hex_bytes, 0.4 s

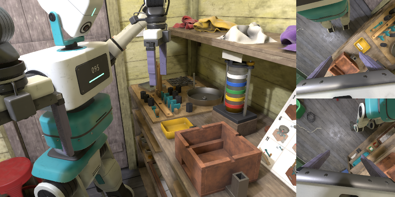R -232 266 316, 0 100 0, 61 0 79, 128. L 21 234 737, -1 100 0, 34 0 94, 111. Base. Camera 1403, -3 40 92, 100 7 0

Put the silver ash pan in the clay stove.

800800800800800800000935BCCA8B7E582D8C79FD800800800
